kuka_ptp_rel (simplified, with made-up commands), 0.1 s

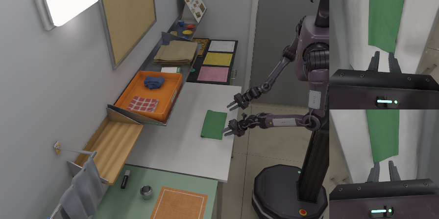R joints 10 34 -67 81 26 -26 -36, 488 -145 57, 77 11 -63, 63 0 77, 22. L joints -10 12 -28 81 14 -19 -69, 491 131 57, 76 -10 -64, -65 -2 -76, 22. Torso joints 944. Base. Camera 362 1566 1324, 27 -76 -59, -96 -28 -8

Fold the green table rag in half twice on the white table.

R: PTP_REL {A1 -0.37, A2 0.36, A3 -0.34, A4 0.51, A5 0.95, A6 0.55, A7 -0.38}
R: GRIP(24.9)
L: PTP_REL {A1 0.07, A2 -1.07, A3 0.24, A4 0.64, A5 1.05, A6 -2.00, A7 0.25}
L: GRIP(28.8)
